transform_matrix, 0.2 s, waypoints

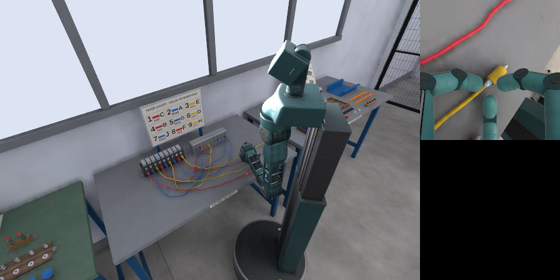R 154 -289 16, -46 -32 -83, -83 48 28, 21, tips 0 -19 137, 16 9 137, -17 10 136. Base. Camera 143 743 1030, 23 -75 -62, -97 -23 -8
matrix: -0.311 -0.834 -0.457 0.154 -0.819 0.479 -0.316 -0.289 0.482 0.276 -0.832 0.016; gripper: 0.021; thumb: 0.000 -0.019 0.137; index: 0.016 0.009 0.137; middle: -0.017 0.010 0.136
base: 0.000 0.000 0.000

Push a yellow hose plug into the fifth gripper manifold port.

matrix: -0.311 -0.834 -0.456 0.150 -0.818 0.479 -0.318 -0.293 0.483 0.274 -0.831 0.009; thumb: 0.000 -0.019 0.136; index: 0.016 0.009 0.136; middle: -0.017 0.010 0.137
base: 0.000 0.000 -0.001
